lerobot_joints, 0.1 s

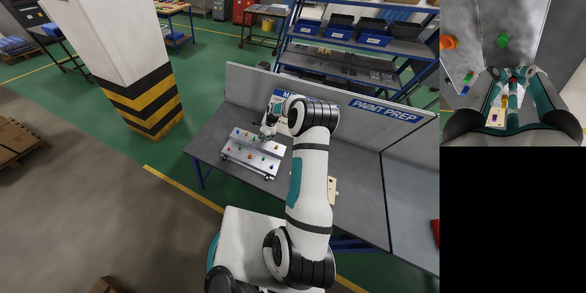R joints -6 52 79 -1 49 70, 689 62 95, -1 -1 -100, 44 -90 1, 8, tips 0 -10 147, 11 -4 146, 8 10 147, -7 10 146, -10 -3 147. Torso joints 789. Base. Camera 15 205 866, 57 14 -81, 24 -97 0
{"j1.pos": -5.8, "j2.pos": 51.7, "j3.pos": 79.4, "j4.pos": -0.7, "j5.pos": 49.3, "j6.pos": 69.8, "grip.pos": 5, "thumb_x.pos": 0.0, "thumb_y.pos": -10.3, "thumb_z.pos": 146.6, "index_x.pos": 11.4, "index_y.pos": -3.6, "index_z.pos": 146.4, "middle_x.pos": 7.8, "middle_y.pos": 9.9, "middle_z.pos": 146.6, "ring_x.pos": -7.1, "ring_y.pos": 10.2, "ring_z.pos": 145.8, "little_x.pos": -10.5, "little_y.pos": -3.0, "little_z.pos": 146.9, "t1.pos": 788.8, "forward.pos": 0.0, "left.pos": 0.0, "turn_left.pos": 0.0}

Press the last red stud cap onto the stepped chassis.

{"j1.pos": -5.7, "j2.pos": 52.5, "j3.pos": 79.4, "j4.pos": -0.7, "j5.pos": 48.4, "j6.pos": 69.8, "grip.pos": 0, "thumb_x.pos": 0.0, "thumb_y.pos": -1.0, "thumb_z.pos": 141.2, "index_x.pos": -2.2, "index_y.pos": 0.8, "index_z.pos": 137.8, "middle_x.pos": -2.0, "middle_y.pos": -2.7, "middle_z.pos": 136.8, "ring_x.pos": 0.1, "ring_y.pos": 0.6, "ring_z.pos": 139.1, "little_x.pos": 5.1, "little_y.pos": 1.9, "little_z.pos": 137.3, "t1.pos": 788.8, "forward.pos": 0.0, "left.pos": 0.0, "turn_left.pos": 0.0}
